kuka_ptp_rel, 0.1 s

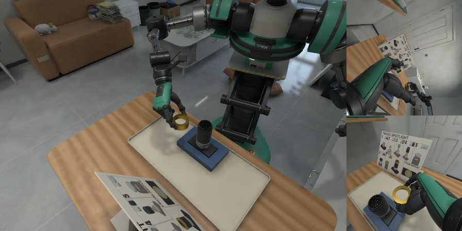R joints 77 67 -67 105 82 -44 49, 581 -185 182, 1 57 -82, 100 -1 0, 35, tips 15 13 124, 15 81 125, 6 45 63, -10 43 56, -22 42 50. L joints 15 32 24 118 97 -64 70, 495 239 334, 12 -98 17, -95 -6 32, 96, tips 15 12 123, 21 -106 124, 4 -106 125, -13 -107 122, -28 -104 102. Torso joints 205. Base. Camera 991 11 667, -62 -33 -71, -44 90 -3

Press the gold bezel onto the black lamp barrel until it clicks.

R: PTP_REL {A1 0.16, A2 0.18, A3 0.13, A4 1.11, A5 -0.69, A6 -0.38, A7 1.28}
R: GRIP(19.6)
